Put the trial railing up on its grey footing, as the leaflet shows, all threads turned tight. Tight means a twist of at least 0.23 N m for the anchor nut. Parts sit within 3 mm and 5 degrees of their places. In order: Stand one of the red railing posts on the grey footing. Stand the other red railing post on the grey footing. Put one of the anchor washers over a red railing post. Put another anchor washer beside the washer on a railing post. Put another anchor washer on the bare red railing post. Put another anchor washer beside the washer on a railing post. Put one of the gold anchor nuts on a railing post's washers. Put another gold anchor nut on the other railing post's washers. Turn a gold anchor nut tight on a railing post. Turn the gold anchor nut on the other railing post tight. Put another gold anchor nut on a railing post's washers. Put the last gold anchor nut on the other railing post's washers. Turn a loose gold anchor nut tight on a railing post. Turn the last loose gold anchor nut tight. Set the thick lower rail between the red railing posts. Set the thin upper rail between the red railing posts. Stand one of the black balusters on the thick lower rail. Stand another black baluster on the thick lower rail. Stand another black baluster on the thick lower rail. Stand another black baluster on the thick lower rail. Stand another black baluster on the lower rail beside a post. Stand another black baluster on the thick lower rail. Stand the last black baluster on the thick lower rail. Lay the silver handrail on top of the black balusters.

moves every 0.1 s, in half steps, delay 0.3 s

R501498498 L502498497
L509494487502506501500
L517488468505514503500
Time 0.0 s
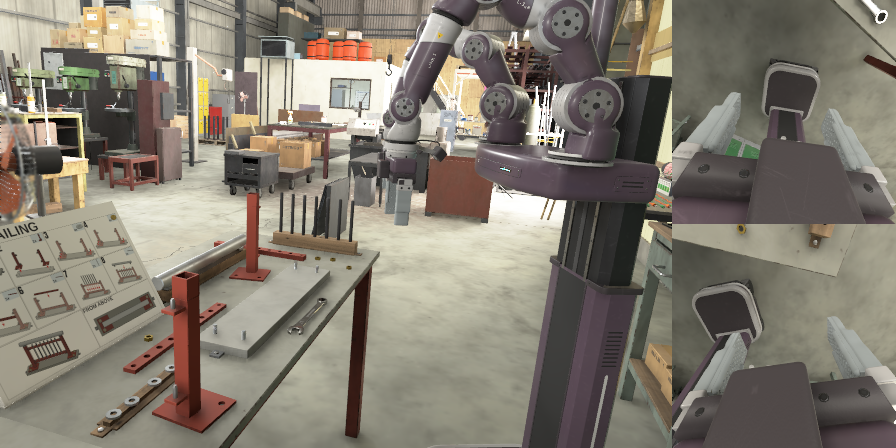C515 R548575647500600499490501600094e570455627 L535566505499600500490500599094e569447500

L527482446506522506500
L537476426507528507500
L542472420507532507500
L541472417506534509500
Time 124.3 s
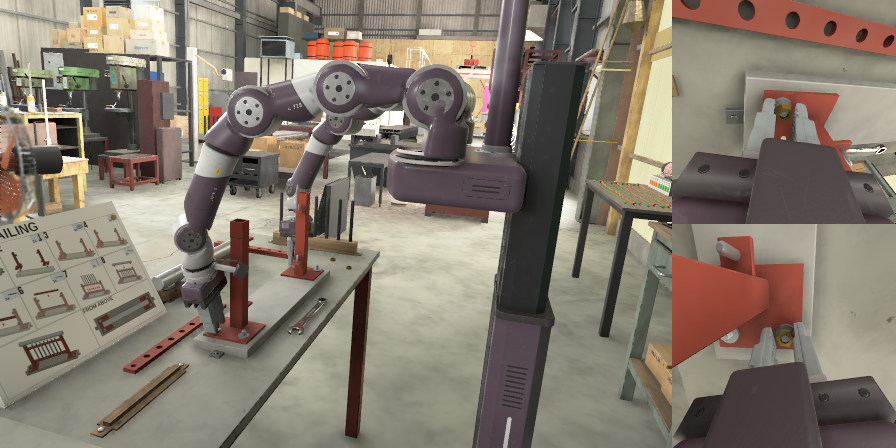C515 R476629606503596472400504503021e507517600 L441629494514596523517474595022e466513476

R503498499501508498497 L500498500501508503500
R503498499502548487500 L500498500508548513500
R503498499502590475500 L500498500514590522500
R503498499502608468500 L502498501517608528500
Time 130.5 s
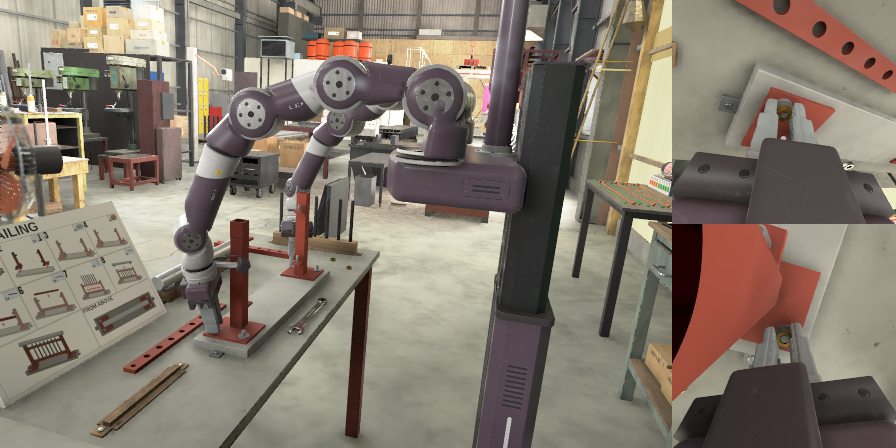C515 R476629606503596472401499485017e508518599 L441629494514596523497477597018e467513476

R503498499503610466500 L503498499517610528500
R503498499503610466500 L503498499517612528500
R504498498502612468500 L503498499517612528500e499502502
R504498498502610468500 L503498499517610526500
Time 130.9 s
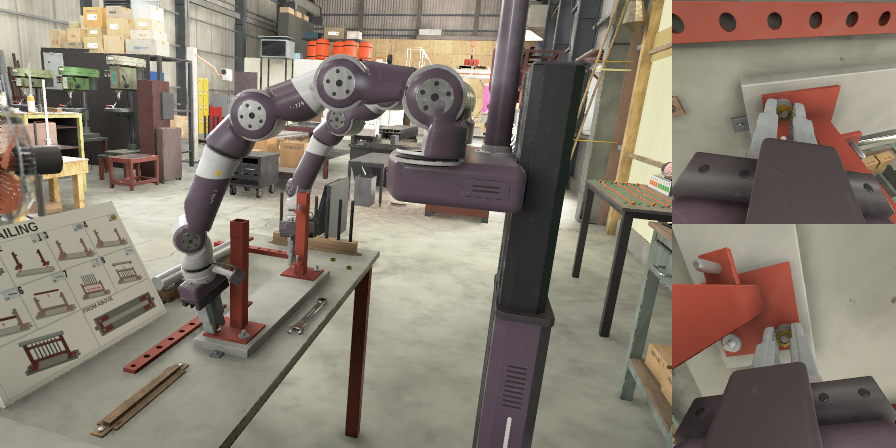C515 R475629606502596472410514541017e508518599 L441629494515596524554472580018e467514476

R504498498502610468500 L503498499517610526500
R504498498502610468500 L503498499517610528500
R504498498501602469510 L503498499517602526510
R504498498501562481505 L503498499509562516505
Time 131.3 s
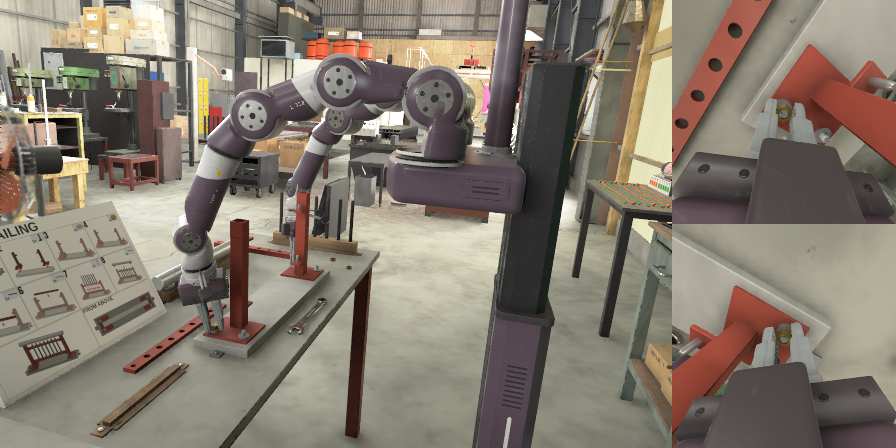C515 R475629606502596472478528594018e507517600 L441629494515596523598484506017e467514476

R504498498500522493500 L503498499504520505500
hold
R501498498501490503500 L500498500498492499500
R501498498497450515500 L500498500492452490500
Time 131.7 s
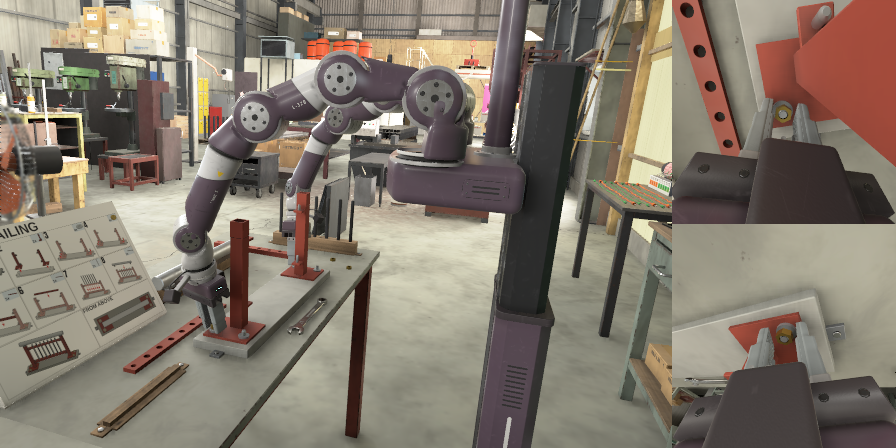C515 R476629606503596472548523584026e507517600 L441629494514596523580502440022e468515476

R501496498497410527500 L501498498486410478500
R501498498496392531500 L501498498485392473500
R501498498498388532500 L503498499485388473500
R501498498498390532500 L503498499483390474500
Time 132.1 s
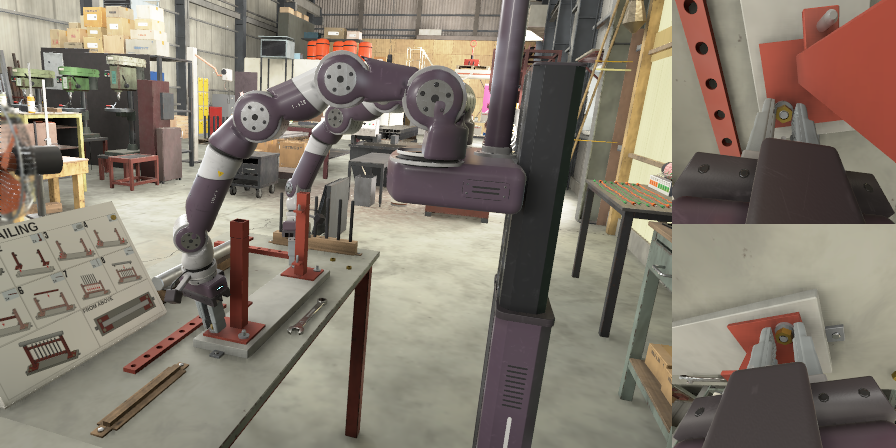C515 R476629606503596472534526590023e507517600 L441629494514596523588499452022e468514476

R501498498495390533500 L501498498482390473500
R503498499495388533500 L501498498483388472500
R502498501498390532500 L503498499485390473500
R501498498498390532500 L503498499483388474500
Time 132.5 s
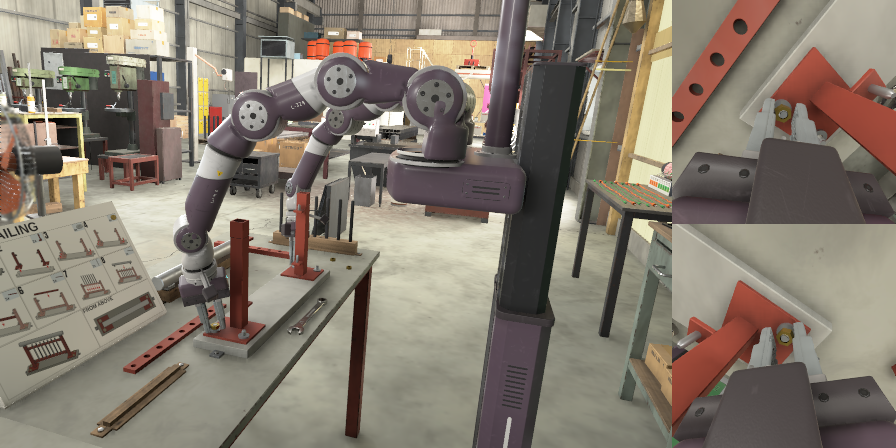C515 R476629606503596472450526583023e507518599 L441629494514596523591478534022e467514476

R501498498497398529492 L503498499483398474492
R503498499498436521500 L500498500491436484500
R503498499500478507500
L502498501500498500500
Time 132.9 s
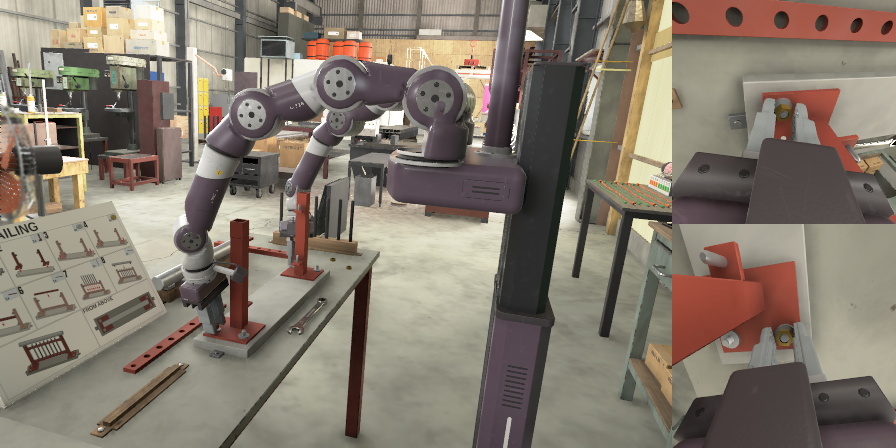C515 R476629606503596472403510524023e508518599 L441629494514596523538473589022e467513476

R503498499499508497497 L502498501502508501500
R503498499502548487500 L502498501507548512500
R503498499503590473500 L502498501514590522500
R503498499502608468500 L502498501518608527500
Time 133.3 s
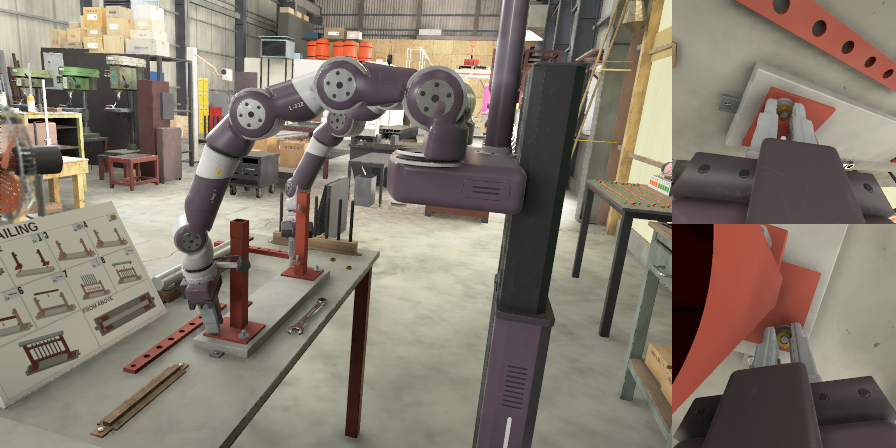C515 R476629605503596472401499485017e508518599 L441629494514596523498477597018e467513476

R503498499502610468500 L502498501519612529500
R504498501503612466500 L502498501517614528500
R504498501503612466500e498504499 L502498501517614528500e497502501
R506498499502610468500 L502498501518610527500
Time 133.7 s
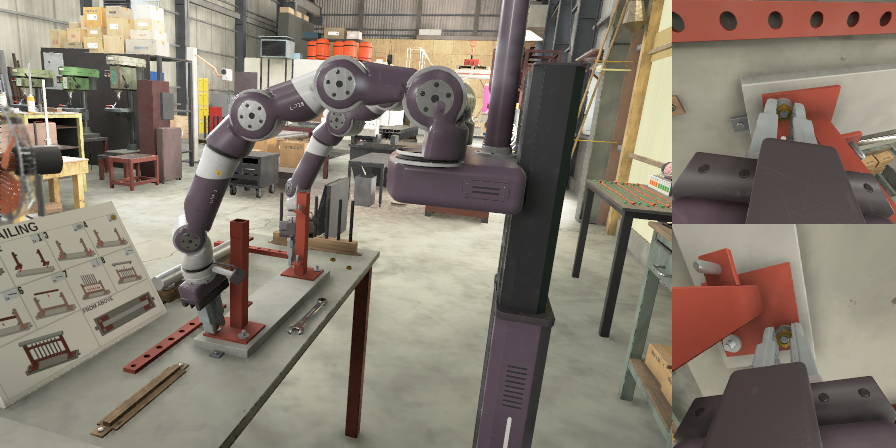C515 R475629605503596472410515541017e508518599 L441629494515596523553473580018e467514476

R506498499502610468500 L502498501518610527500
R504498498502610468500 L503498499517610528500
R504498498501602469510 L503498499515604527510
R504498498501564481505 L503498499511564517505
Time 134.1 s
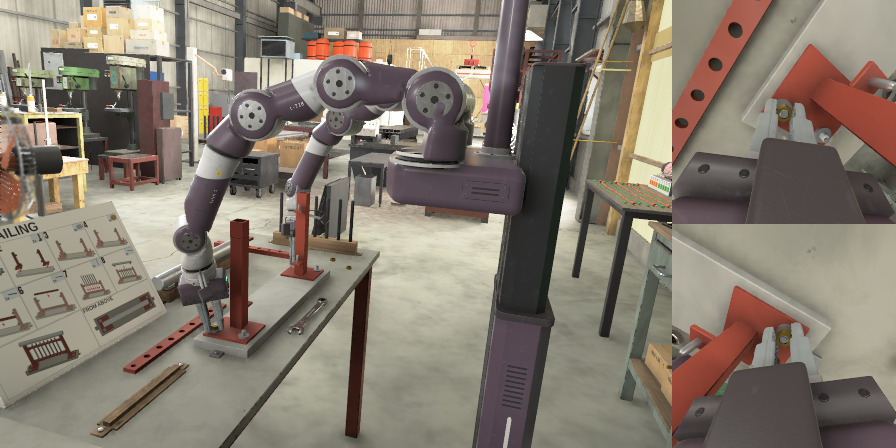C515 R475629606502596472478528593018e508518600 L441629494515596523598484506017e467514476

R504498498500522493500 L503498499504520505500
hold
L500498500
hold
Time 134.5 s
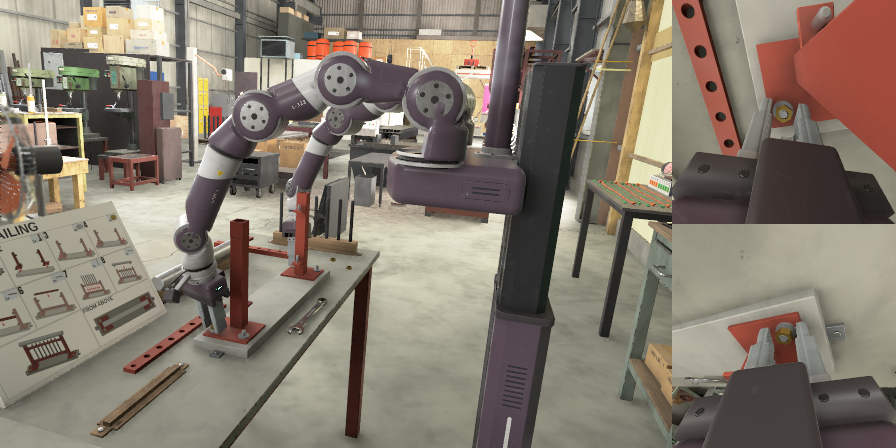C515 R476629606503596472548523584023e507517600 L441629494514596523580503440022e468514476

hold
hold
R501498498500452514500 L503498499493452488500
R501498498498404528500 L503498499487404477500
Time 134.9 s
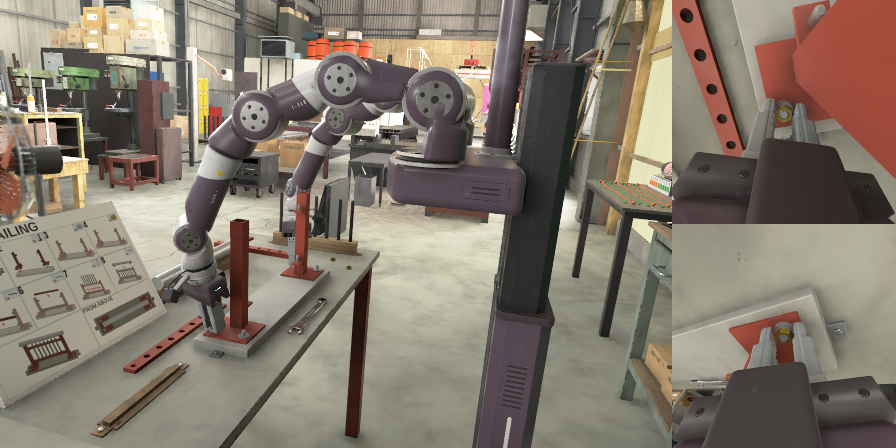C515 R476629606503596471550523584023e507517600 L441629494514596523579503439022e468514476

R501498498496390531500 L501498498485390473500
R503498499495388533500 L501498498482390473500
R503498499495388533500 L504500498482390473500
R504498498498390532500 L503498499483388472500
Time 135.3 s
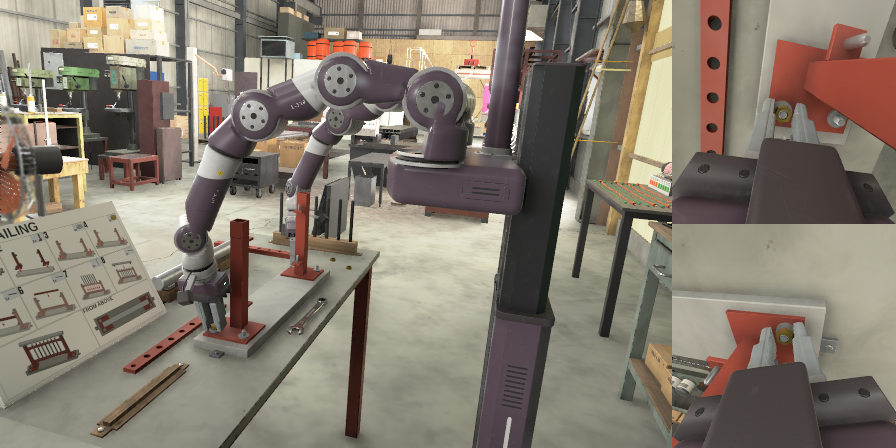C515 R476629606503596472503528596023e507517600 L441629494514596524598490482022e468514476

R501498498498390532500 L503498499485388473500
R501498498498388532500 L501498498483390474500
R501498498497388534500 L501498498483388472500
R501498498496398531492 L502498501485398476492
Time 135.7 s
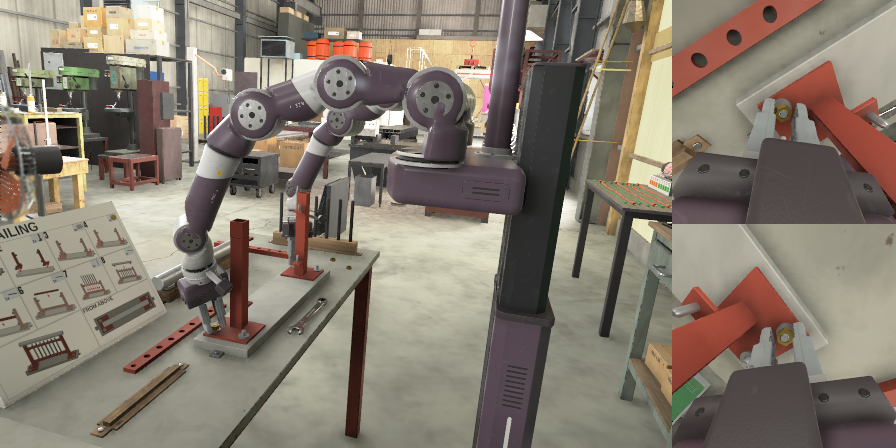C515 R476629606503596472432523570023e508518599 L441629494514596523580475554022e467514476

R503498499498436518500 L503498499491436484500
hold
L502498501500498500500
R503498499501508498500 L502498501501508503500
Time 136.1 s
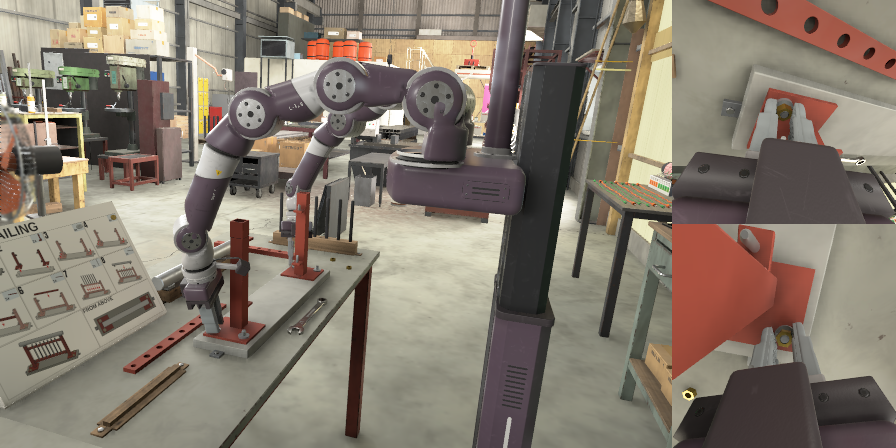C515 R476629605503596471401500489017e509519599 L441629494514596523502476597018e466513476

R503498499502548487500 L502498501507548512500
R503498499502590475500 L502498501514590522500
R503498499504608469497 L502498501518608527500
R503498499503610466500 L502498501518612527500
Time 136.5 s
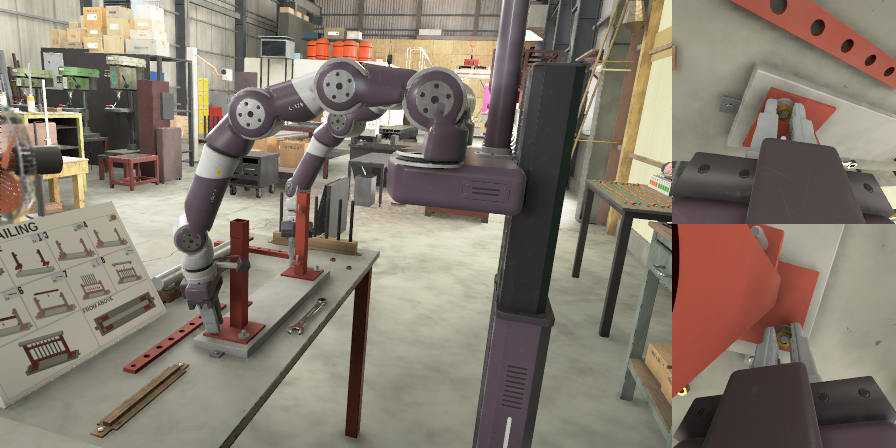C515 R476629605503596472400501493017e509519599 L441629494514596523506476597018e466513476

R504498501503610466500 L502498501518612527500
R506498499502610468500 L502498501517610528500
R506498499502610468500 L502498501517610528500
R506498499501612467500 L502498501517610528500
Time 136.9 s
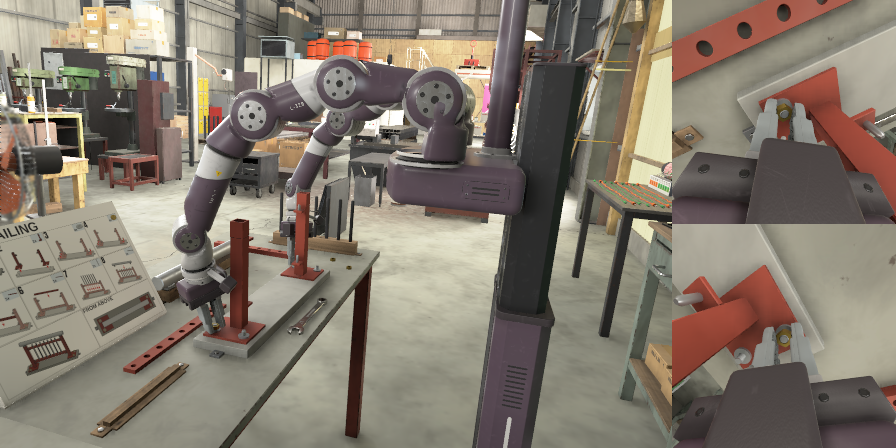C515 R475629606503596472430522568018e508518599 L441629494515596523579474556018e467514476

R505498496502610468500 L503498499518610527500
R505498496503602471510 L503498499517602526510
R505498496501564481505 L503498499511564517506
R501496498499512494500 L501498498502512504500
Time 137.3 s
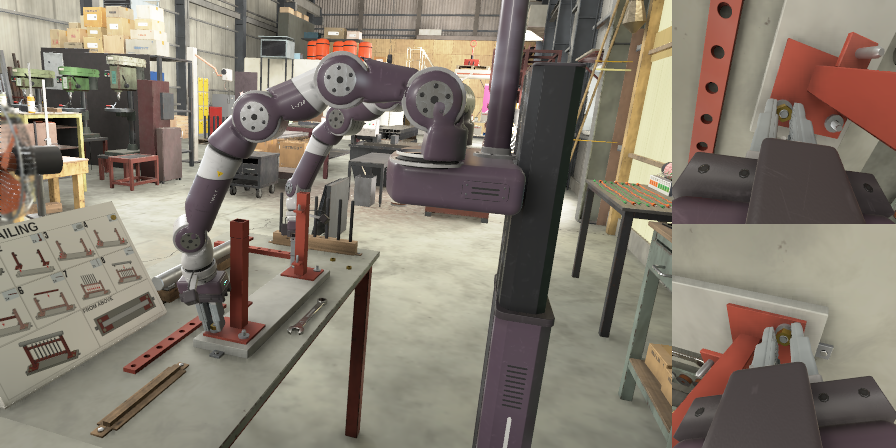C515 R475629606502596472511528595018e508518600 L441629494514596523596492474017e468514476

R501498498497456512500 L503498499493456488500
R500498500497410527500 L503498499486410478500
R502498501498392532500 L503498499483392474500
R503498499497388534500 L500498500482388473500
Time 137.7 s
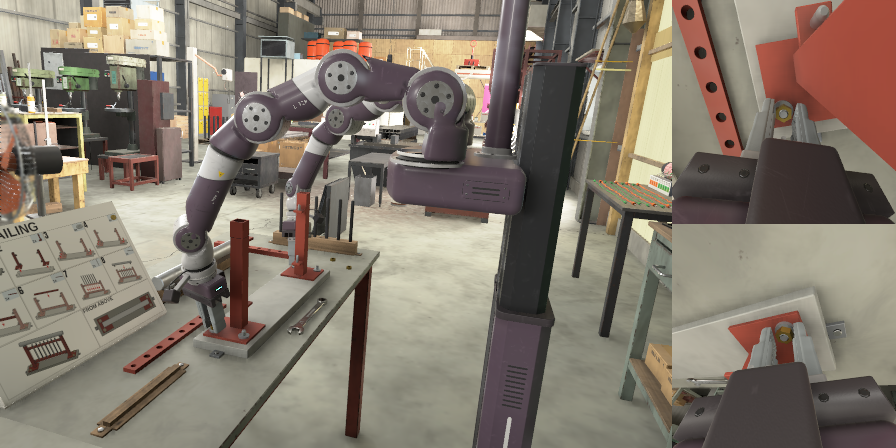C515 R476629606503596472548523585023e507517600 L441629494514596523581503441023e469515476

R501498498498388532500 L501500498483388472500
R501498498498390532500 L501498498483390474500
R501498498496388531500 L503498499483390474500
R503498499498388532500 L502498501485388473500
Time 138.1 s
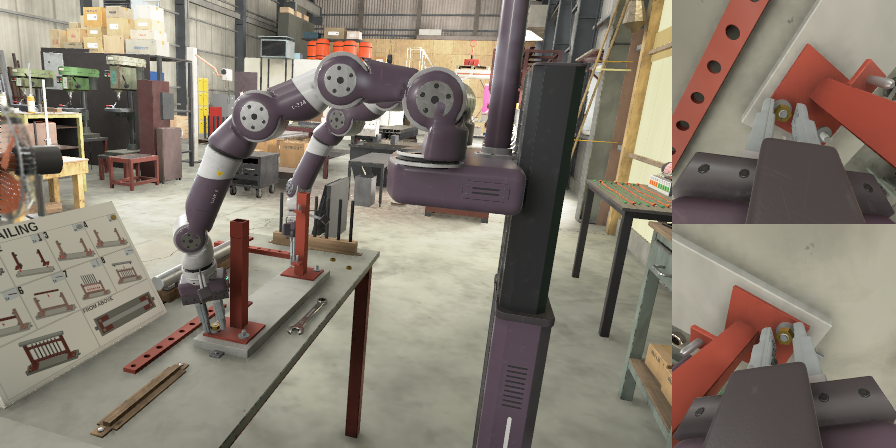C515 R476629606503596471460527587023e508518600 L440629494514596523595480524023e468514476

R501498498497390534500 L503498499485388473500
R501498498496398531492 L501498498483396474491
R503498499498438518500 L501498498491438484500
R503498499501480506500 L503498499498480496500
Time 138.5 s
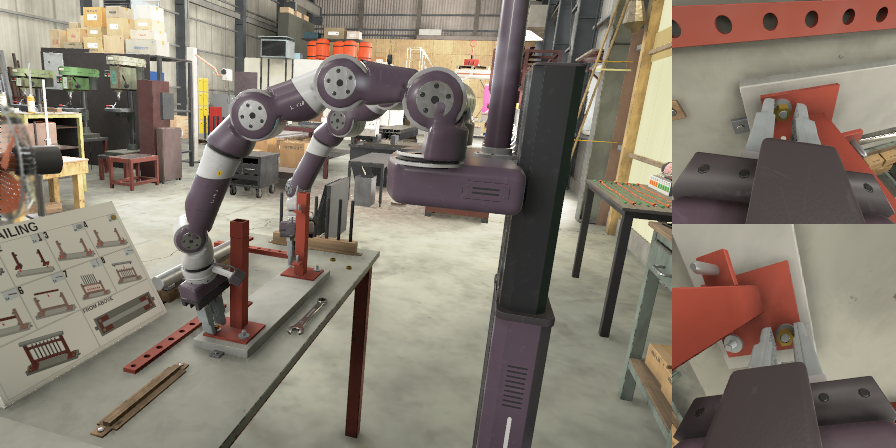C515 R476629606503596472403510524023e508519599 L441629494514596524537473589023e467514476

hold
R503498499499508497500 L503498499502508501500
R503498499502548487500 L503498499508548510500
R503498499502590475500 L503498499514592522500
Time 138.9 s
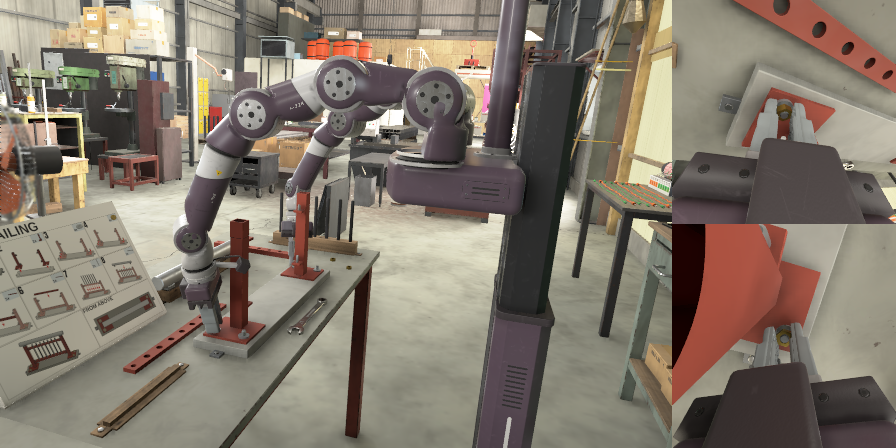C515 R476629606503596472401499485017e509519599 L440629494514596523498477597018e467513476

R503498499504608469497 L503498499515608527500
R503498499503610466500 L503498499517610528500
R504498498502610468500 L503498499518610527500
R504498498502610468500 L503498499517610526500
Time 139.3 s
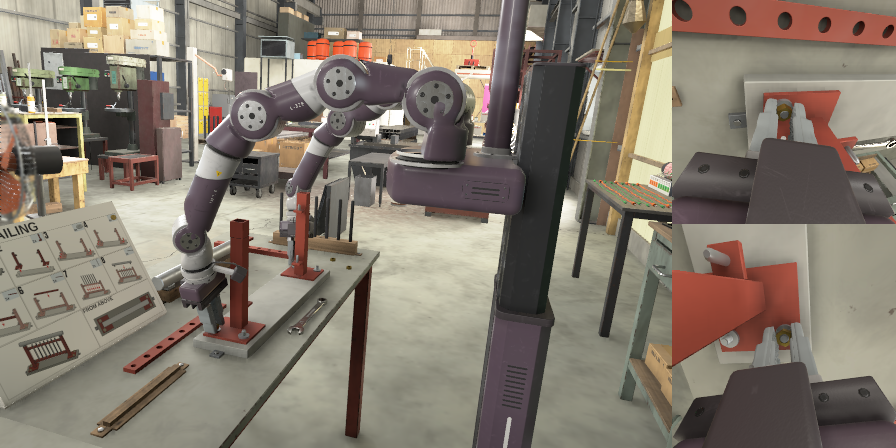C515 R475629606502596472406512532017e509519599 L441629494514596523545473585018e467514476

R504498498501612467500 L503498499515612527500
R504498498502610468500 L502498501517610528500
R504498498503610466500 L502498501518610527500
R505498496501602469510 L503498499517602526510
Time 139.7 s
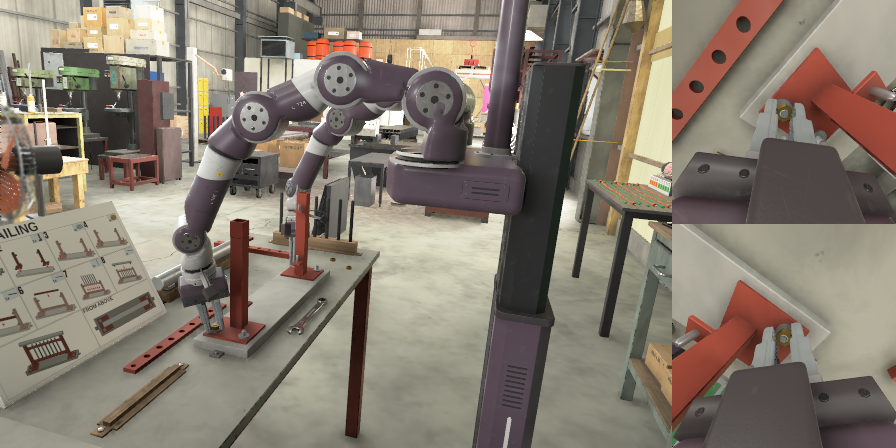C515 R475629606503596472467527590018e508518599 L441629494515596523597481517018e468515476

R505498496501564481505 L503498499511564517505
R504498498
hold
R500498500499492504500 L500498500498492499500
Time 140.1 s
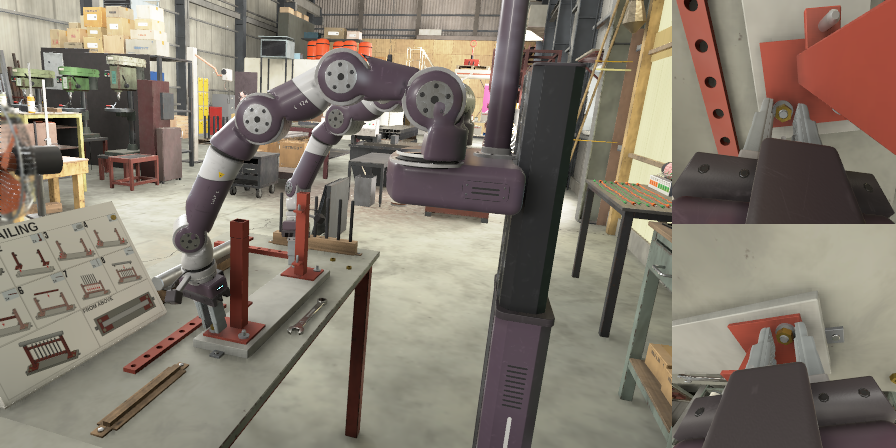C515 R476629606503596472546524586028e507517600 L441629494515596523581502442026e469515476

R501498498497452515500 L500498500493452488500
R501496498497410527500 L501498498487410479500
R501498498496392531500 L501498498483392474500
R501498498498390532500 L503498499483390472500
